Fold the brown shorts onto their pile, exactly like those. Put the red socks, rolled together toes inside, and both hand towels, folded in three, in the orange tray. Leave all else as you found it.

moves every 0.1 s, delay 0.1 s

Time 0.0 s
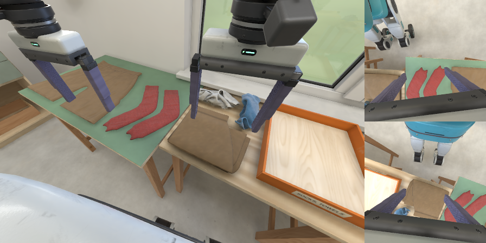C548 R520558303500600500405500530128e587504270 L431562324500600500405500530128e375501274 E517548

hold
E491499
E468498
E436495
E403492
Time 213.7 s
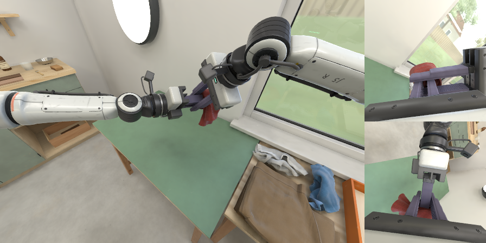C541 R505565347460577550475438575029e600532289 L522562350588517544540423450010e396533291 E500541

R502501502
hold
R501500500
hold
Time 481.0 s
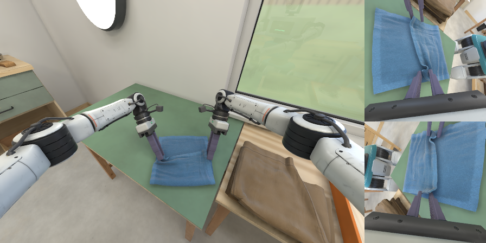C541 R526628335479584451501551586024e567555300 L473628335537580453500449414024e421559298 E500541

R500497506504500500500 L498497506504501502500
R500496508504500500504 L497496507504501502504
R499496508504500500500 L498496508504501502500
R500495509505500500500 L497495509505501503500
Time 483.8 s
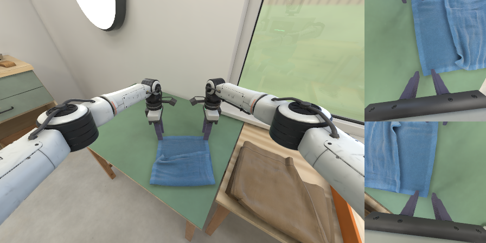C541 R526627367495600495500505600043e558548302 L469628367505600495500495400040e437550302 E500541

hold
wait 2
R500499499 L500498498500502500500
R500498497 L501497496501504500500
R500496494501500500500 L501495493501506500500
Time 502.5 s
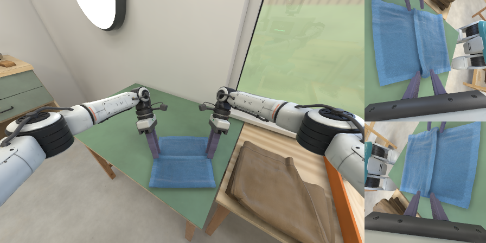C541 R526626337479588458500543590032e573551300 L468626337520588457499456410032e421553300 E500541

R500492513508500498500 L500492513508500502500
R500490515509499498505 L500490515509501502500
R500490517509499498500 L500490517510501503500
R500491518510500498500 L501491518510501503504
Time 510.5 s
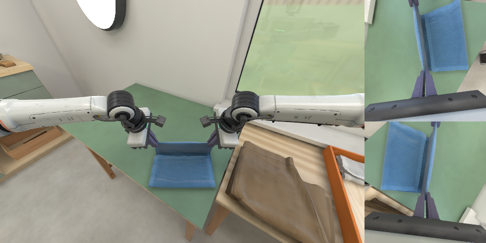C541 R526611339486593534500466594005e602533288 L468611339514593533499534406004e391538288 E500541

R500508476508499503500 L499508476508501497500
R500511476508499503500 L499511476508501497500
R500513477508499502500e512510491 L499512477508501497500
R500515479508499502500 L499514479508501498500
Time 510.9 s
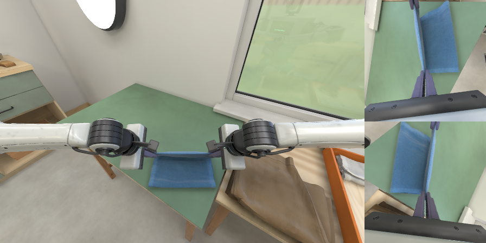C541 R526614328481587545501454589005e609537282 L468614328520588544500545411004e383542282 E500541

R500516481508499501500 L498516481508501499500e495514492
R500518483508500500500 L499517483508500500500e497515495
R500517486507500500500 L499517486507500500500e500517496
R500516489506500500500 L499516489506500500500
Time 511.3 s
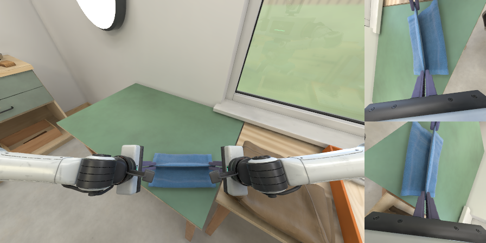C541 R526623319479580556501443582005e611546280 L468622319521581555499556417004e380550278 E500541

R500513492504500500500 L499513492505500500500
R499510494503500500500 L499510495504500500500
L500505498
L500501499
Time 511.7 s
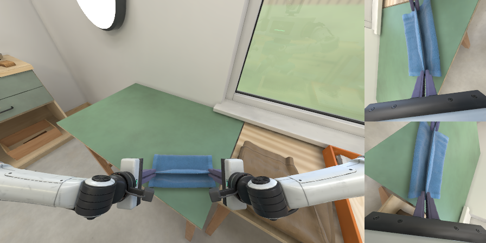C541 R525627317479577560501439579005e611552279 L467627316522578559500561420004e380555276 E500541

R501500500
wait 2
R500500500500500499497 L500500501500500501508
R500500501499500499503 L500499502500500501510
R500499502 L500499502499499500505
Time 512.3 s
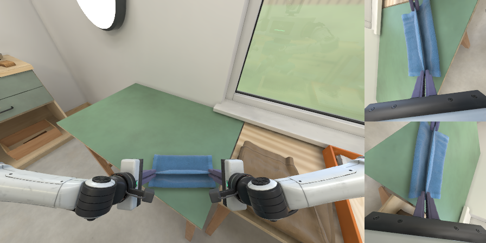C541 R525627317479577560500439579005e611551279 L468627316521578559499560420004e380555277 E500541

R499498501499500500510 L501499502
R499498501498499500500 L501498502499500500500
R499498501498499500514 L501498501498500500514
R500498500497500499500 L501498501497500500500
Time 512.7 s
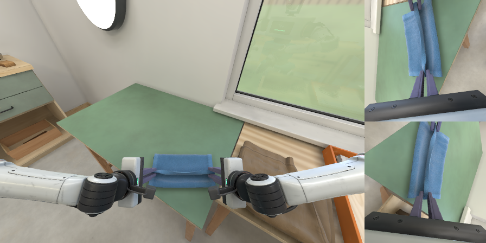C541 R525626317479579558500441580015e611550280 L468626317521579558500559419008e381554277 E500541

R500499499495501499506 L501499500496499501521
R499499498493501499500 L501500497493499502500
R499500496491501498507 L501500495491499502507
R498500494490501498500 L501499494490499502500
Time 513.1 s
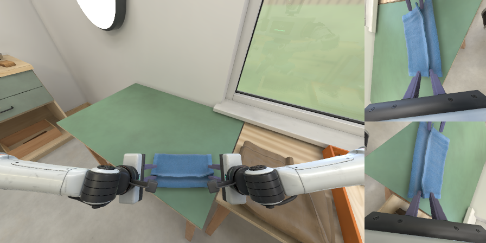C541 R525626316481584551500448586035e609546282 L468625317519584551500552414036e382551280 E500541

R498499493490501498506e492487508 L502500493490499502505
R498500492490501498500 L502500492490499502500
R498500492489501497500 L502499492490499502503
R498500492489501497500 L502500493489499503500
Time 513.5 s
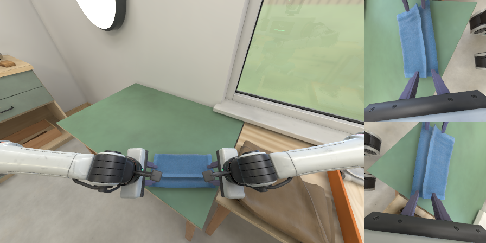C541 R524626314484591539500460592041e607543284 L469626314516591539500540408041e385549282 E500541

R498500492490501497505 L502500493489499503500
R498500492490501497500 L503499492490499503500e512492510
R497499492490501497500 L503500491490499503504
R497499492491501497500 L502500492491500503500
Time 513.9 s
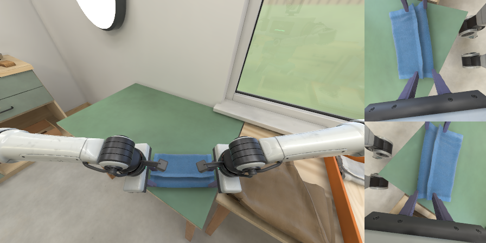C541 R523625310490597522500478597046e601540288 L470625310510597523500523403049e390545287 E500541

R498500493492500497503 L502500494492500503500
R499500495494500498500 L502500495494499502500
R499500497496500499500 L501500496496499501500
R499500498498500500500
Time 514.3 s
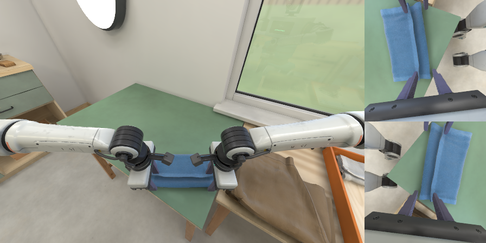C541 R522625307493599512500488599049e599539290 L471625307507599512500512401048e393545289 E500541

hold
hold
R500498502 L500498502499500500500
R500496504499500500500 L500497504
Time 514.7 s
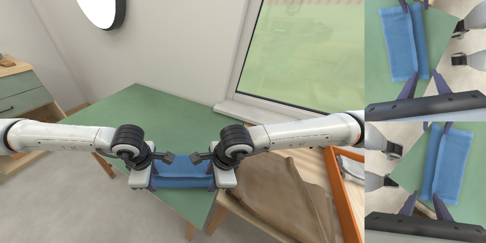C541 R522625307493599511500489599049e599539290 L471625307507599511500511401048e393545289 E500541

R500495507498500500500 L501495507498500500500
R500494509497500500500 L501494509497500500500
R500494513497501500500 L501493512497501500500
R499494516497501500497 L501494515497501500500
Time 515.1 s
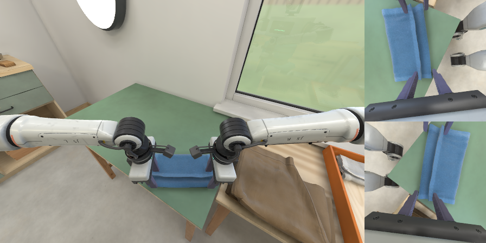C541 R522623309493599508500492600049e598538290 L471623310507599508500508400048e394544290 E500541

R499496519496500500497 L501497519496500500500
R500499522495500500500 L502499522495500500500
R500500526494500500500 L502500526494500500500
R499501529494500499500 L501501529494500501497
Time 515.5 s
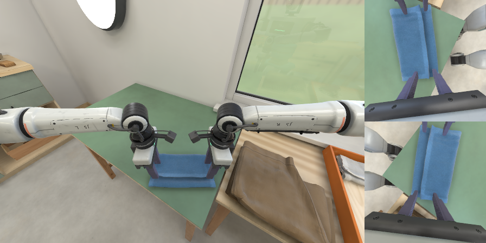C541 R522621319494600500501500600046e594538293 L472621319507600500499500400048e399543293 E500541

R499501529494500499500 L501502529494500501500
R499501528495500500500 L501502528494500501500
R500502522495500500500 L501502522495500501500
R500504516496500499500 L501503516497500500500
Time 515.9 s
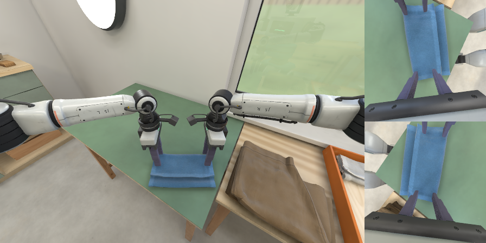C541 R522622332494599490500510600046e585541297 L472622332505599489500489401045e408545297 E500541

R500506511497500499500 L500506512498500500500
R500508508498500500500 L500508509498500500500
R500510505499500500500 L501510505498500500500
R500510503 L500510502
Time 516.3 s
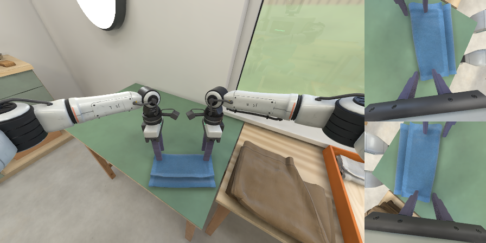C541 R522625336495599485500515599046e581543298 L473625336505599485499485401045e413547299 E500541

R500509502500500500500 L500509501
R500509500 L500509501
R500508500 L500508500
R500506500 L500507500
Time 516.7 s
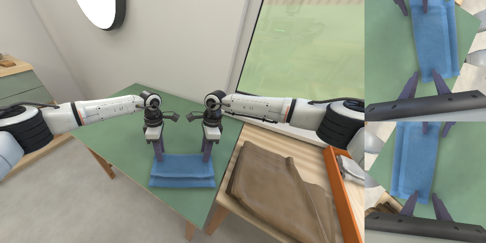C541 R522628337495599484500516599046e580545299 L473628337505599484499484401045e413549299 E500541

R500505500 L500505500
R500504500 L500503500
hold
L500501500
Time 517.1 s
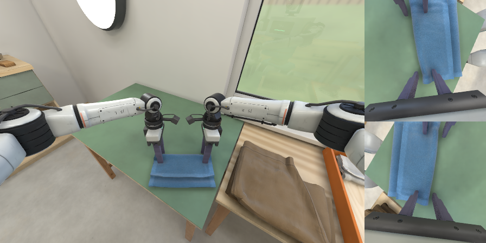C541 R522631337495599485500515599046e580546299 L473631337505599485500485401045e413550299 E500541

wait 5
R500501500 L500501500
R500501500500500500496 L500502500500500500496
hold
R500501500
